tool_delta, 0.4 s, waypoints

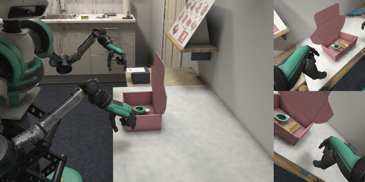R -43 522 758, 9 100 1, 98 -9 15, 32, tips 15 15 125, 15 79 125, 7 44 74, -10 40 66, -21 39 59. L -99 441 1187, 1 94 -35, -98 8 19, 44, tips 15 -6 124, 15 -87 126, 6 -43 74, -10 -40 66, -22 -39 59. Base. Camera 1415, 0 43 90, 100 -1 0

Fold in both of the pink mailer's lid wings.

R502500499500500500501t500499500i500500500m500500500r500500500l500500500 L498501499500500500501t500500500i500501500m500500500r500500500l501499499 B509473525
